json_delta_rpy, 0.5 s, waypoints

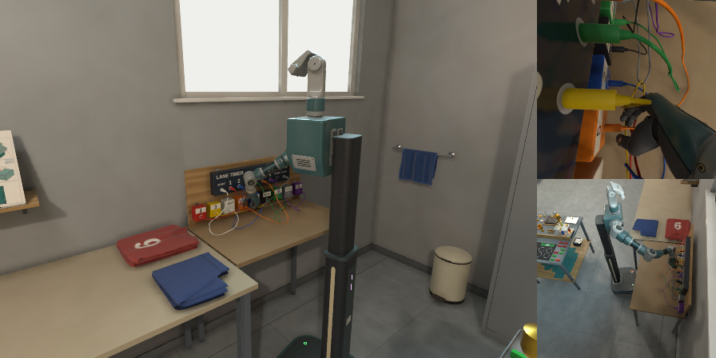R 630 -225 878, 59 17 -79, -47 -73 -50, 21, tips 15 27 124, 24 65 125, 7 62 124, -10 41 63, -21 39 58. Base. Camera -600 1145 1556, 59 -76 -26, -79 -61 0

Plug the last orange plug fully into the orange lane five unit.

{"arm": {"position": {"x": -14.7, "y": -5.1, "z": 22.9}, "rotation": {"roll": -0.3, "pitch": -0.3, "yaw": 0.0}, "grip": 0.37, "thumb": {"thumb_x": -0.1, "thumb_y": -2.5, "thumb_z": 0.1}, "index": {"index_x": -1.0, "index_y": 10.0, "index_z": -1.0}, "middle": {"middle_x": -1.3, "middle_y": 14.6, "middle_z": 1.4}, "ring": {"ring_x": 0.0, "ring_y": 0.0, "ring_z": 2.4}, "little": {"little_x": 0.4, "little_y": 0.2, "little_z": 0.8}}, "base": {"forward": -0.4, "left": 0.0, "turn_left": -0.1}}
